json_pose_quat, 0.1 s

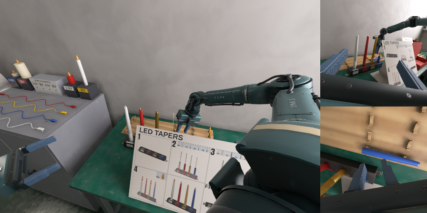R 425 -474 102, 17 20 -97, -51 -82 -26, 34. L 511 41 260, -5 -100 7, -100 5 -5, 110. Base. Head -39 34. Camera 98 -56 612, 64 -52 -56, -63 -78 0
{"right": {"position": [0.425, -0.474, 0.102], "rotation": [0.120, -0.953, 0.273, -0.055], "gripper": 0.034}, "left": {"position": [0.511, 0.041, 0.260], "rotation": [0.517, 0.457, -0.505, 0.518], "gripper": 0.110}, "base": [0.000, 0.000, 0.000], "head": [-0.684, 0.600]}

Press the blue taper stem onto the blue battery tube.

{"right": {"position": [0.424, -0.478, 0.100], "rotation": [0.117, -0.920, 0.372, -0.026]}}
